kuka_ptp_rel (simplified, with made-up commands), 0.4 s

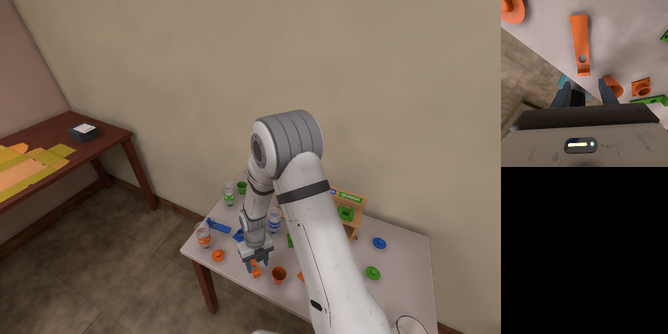R joints -33 44 122 -1 24 0, 388 215 77, -15 -11 -98, 56 -83 1, 53. Torso joints 576. Base. Camera 7 166 856, 75 14 -65, 19 -98 0

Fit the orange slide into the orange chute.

PTP_REL {A1 -0.01, A2 0.28, A3 -0.08, A4 0.01, A5 -0.20, A6 0.00}
